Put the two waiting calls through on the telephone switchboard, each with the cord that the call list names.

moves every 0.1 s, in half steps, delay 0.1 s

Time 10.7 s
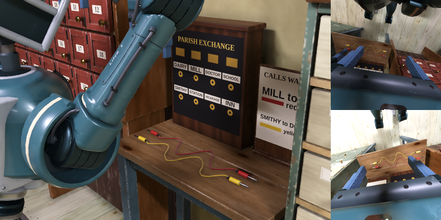C522 R488552475501600500433500574110e502513402 L436524502501600500433500574110e373506519

hold
B500502500
B500508500
B500516500
B500523500
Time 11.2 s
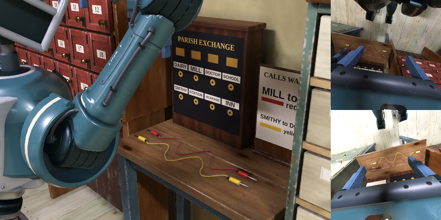C522 R487553475501600500433500574110e501513403 L436524502501600500433500574110e372506520

B500528500
B500531500
B500532500
B500530500
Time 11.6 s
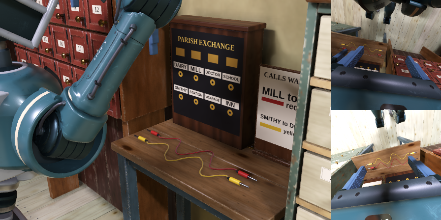C522 R478552485501600500433500574110e494513411 L427524512501600500433500574110e364506528

B500526500
B500520500
B500512500
hold
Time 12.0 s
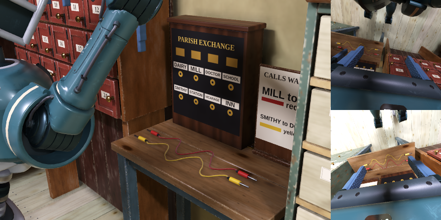C522 R471552493501600500433501574110e486513419 L420525520501600500433501574110e357506537

hold
R502500498500500500460 B500500500
R498502502498504502460
R495506508498508502460
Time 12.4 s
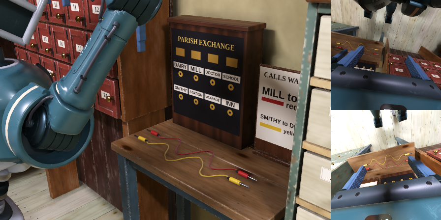C522 R471552493501600500433500574110e485513420 L420524520501600500433500574110e356506537

R493512513496512504460
R489518517495520508460
R488526527493526511460
R488536535491530513462
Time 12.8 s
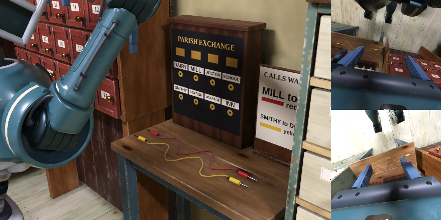C522 R469555496496600497443500582070e485513424 L419524520501600500433500574110e356506538

R491544541491534515500e501506542
R493548543493534517500e503508540
R495552548495534516500
R497558550497534516500
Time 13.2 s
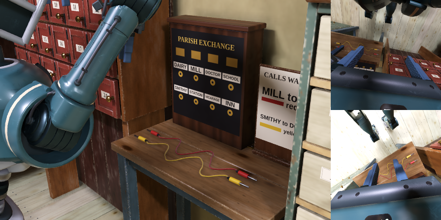C522 R467565505484598493464501593036e485514433 L419524520501600500433500574110e356506538

R502562554497534516500
R506564554497532516500
R506568556499532516500e515530543
R508568558501534516500
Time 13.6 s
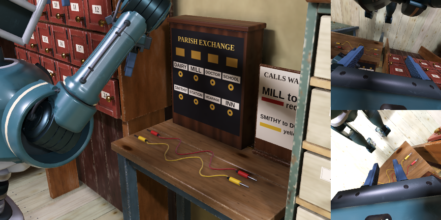C522 R467579517470595496488501599036e489520442 L419524520501600500433500574110e356506538

R512570559501534516500
R514572559501534516500
R516574559503534516500
R518574557503534516500e518546533
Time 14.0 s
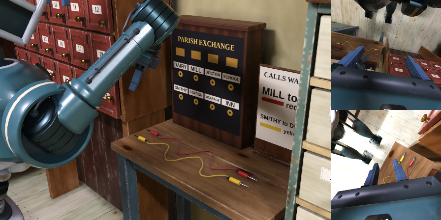C522 R469594529459591505514501599036e493529451 L419524520501600500433500574110e356506538

R520574555505534516500e516544529
R520572555507534514500
R524572554507534514500
R526572552507534514500e529570514
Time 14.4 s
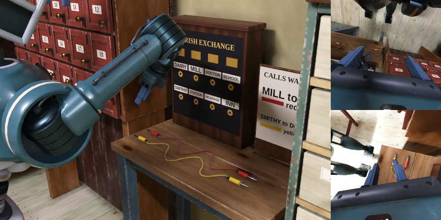C522 R473610542452586520538500592036e497539458 L419524520501600500433500574110e356506538

R527570548509534513500
R527566544511534513500
R527560540511532513500
R527554536511530511500
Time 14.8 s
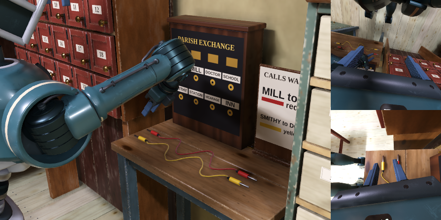C522 R479625552450578537560500580036e502553461 L419524520501600500433500574110e356506538

R524542526509526507500
R519532519506520506500
R513520513504514504500
R507512508504508502500
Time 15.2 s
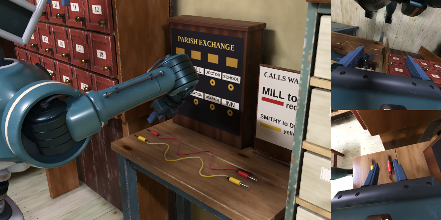C522 R483632557453573549572500570036e504562461 L419524520501600500433500574110e356506538

R502504504
R500502500
R500500500500500500500
hold
R500502500
R498510502
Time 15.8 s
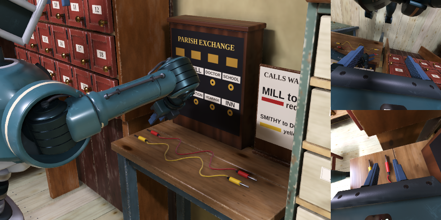C522 R484634558454572552574500567036e505564461 L419524520501600500433500574110e356506538

R494522502
R494538502
R496550502
R500548502
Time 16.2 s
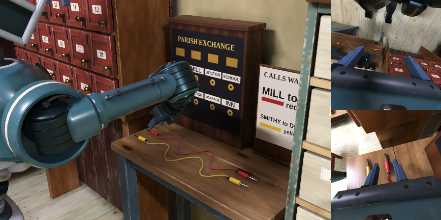C522 R483640559453572551574500567036e505567462 L419524520501600500433500574110e356506538

R500538502
R500526500
R500516500
hold
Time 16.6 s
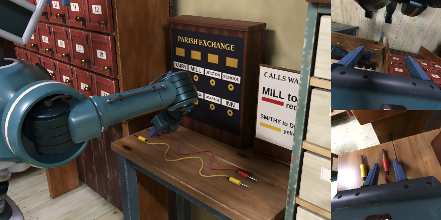C522 R483647559454572552574500567036e504573463 L419524520501600500433500574110e356506538

hold
R500506500
hold
R500506500498500500464
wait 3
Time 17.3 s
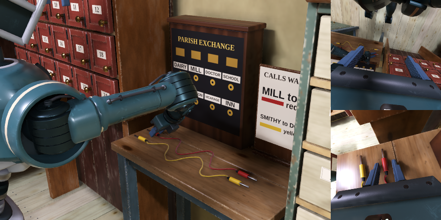C522 R483647559454572552574499567027e504574463 L419525520501600500433500574110e356506538

hold
hold
R496504496
R498494496
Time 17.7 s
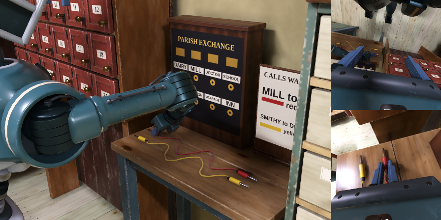C522 R483647559454572552574499567012e504574463 L419524520501600500433500574110e356506538

R498482496e500480496
R504458496500502500500e501460492
R510438495500508500500
R515430491500520500500
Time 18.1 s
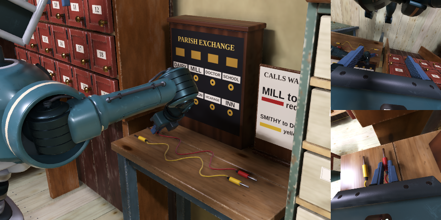C522 R483643558454572552575500567012e505570462 L419524521501600500433500574110e356506538

R517432489500532500500
R519436489500538500500
R519442489500538500500
R519448489500538500500
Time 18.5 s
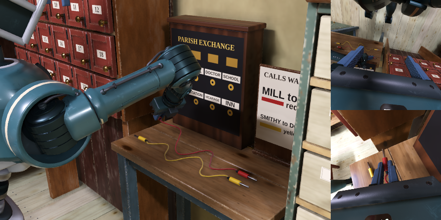C522 R487629556466572560587500550012e505554456 L419524520501600500433500574110e356506538

R519454489500538500500
R519456489500538500500
R519458491498538500500
R515466491498532500500
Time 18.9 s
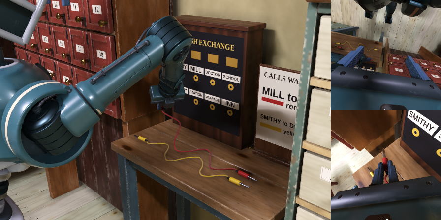C522 R492618554484572568597500523012e499538453 L419524520501600500433500574110e356506538

R514476493500524500500
R514482493500522500500e480476497
R514482493498522500500e487482493
R512480495500522500500e487482493
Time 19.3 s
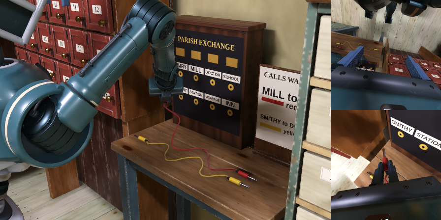C522 R495612552498572569600500503012e491528453 L419525520501600500433500574110e356506538

R514480495500522500500e486482495
R514482495500522500500e486484495
R516478495500526500500e482482497
R520470493500532500500e474476500
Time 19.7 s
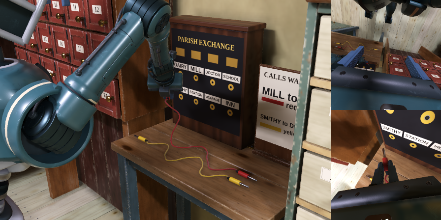C522 R497609551507572569599500489012e488525452 L419524520501600500433500574110e356506538

R521468491500538500500e474476500
R521470491500540500500e484486497
R524472492500540500500e498496496
R524472494500540500500e508504495
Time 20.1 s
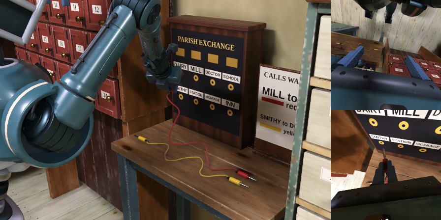C522 R501603549524572565594500466009e484520451 L419524520501600500433500574110e356506538

R524476494500538500500e508508501
R522480496500536500500e507510508
R518484499500532500500e507512512
R516490503500526500500e509516513
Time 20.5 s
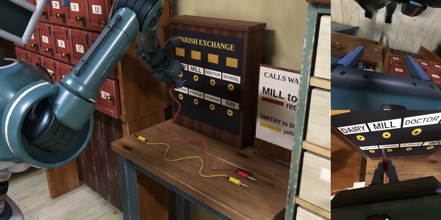C522 R506597548541572556581500441012e485522452 L419525520501600500433500574110e356506538

R512496503500520500500e511516511
R508498503500512500500e511514507
R504498502500506500500e506510504
Re502504502
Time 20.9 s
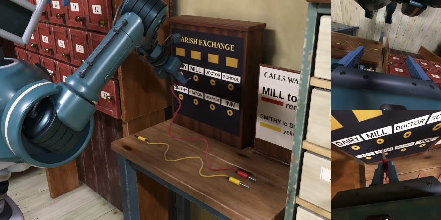C522 R509595549551572547568500427012e487525454 L419524520501600500433500574110e356506538

hold
hold
hold
R505502508
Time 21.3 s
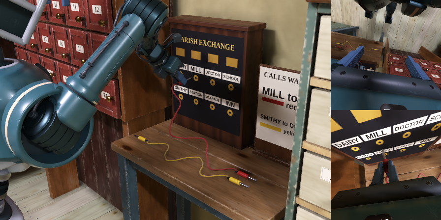C522 R509595549551572547567500426012e487525454 L419524520501600500433500574110e356506538

R511502515e513520509
R515500521e523530510
R519500521e525534510
R521500519e521530511
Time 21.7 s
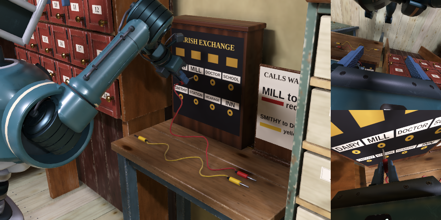C522 R512595552551572547568500426012e490529456 L419524521501600500433500574110e356506538

R519502517e515524509
R519500517e509520511
R525500520
R536500530502500498500
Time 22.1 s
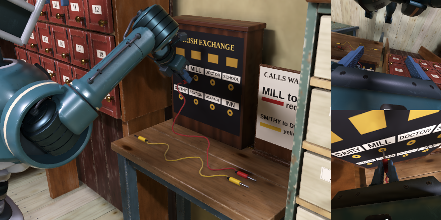C522 R514595555551573546567500426012e493534458 L419524520501600500433500574110e356506538

R545500535
R551498539
R544496533
R519500517
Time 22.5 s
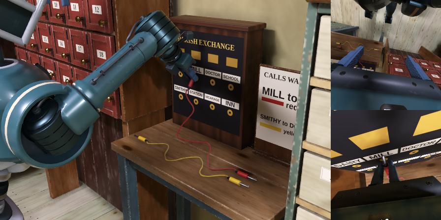C522 R520596560551573546567500426014e493538461 L419524521501600500433500574110e356506538

hold
hold
hold
hold
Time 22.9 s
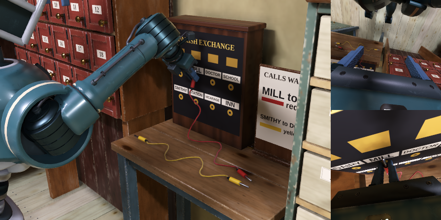C522 R520596561551573546568499426013e494539462 L419524520501600500433500574110e356506538

R513496511
R515496513
hold
hold
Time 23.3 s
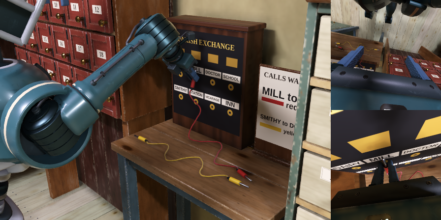C522 R520596561550573546568499426013e494539462 L419524520501600500433500574110e356506538

R515496513
R517496515
R519496517
R521496519
R523496520
hold
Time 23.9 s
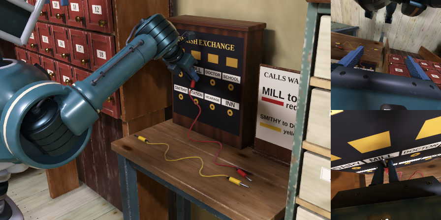C522 R520596561550574545568499426013e494540462 L419524520501600500433500574110e356506538

hold
R526496522
R530496524
R530496526
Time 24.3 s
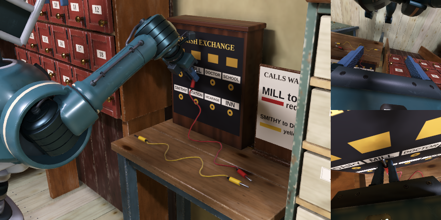C522 R520596561550574545568499426013e494540463 L419524519501600501433500574110e356506538

hold
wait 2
R532496528
hold
hold
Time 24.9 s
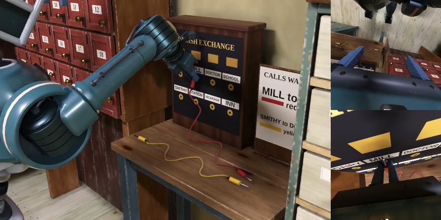C522 R520596561549575545568499427013e494540463 L418524519501600501433500574110e356506538

hold
R509500507504500498500
R487504487500496500500
R468512476498486502500
R458518471496474504500
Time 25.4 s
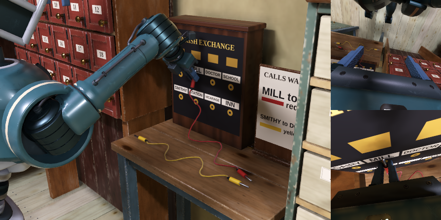C522 R520596560549575545569499427013e494539461 L420525521501600500433500574110e356506538

R460522477494466504500
R465530484494464506500
R467536488494462506500e522514474
R469534490492462505500
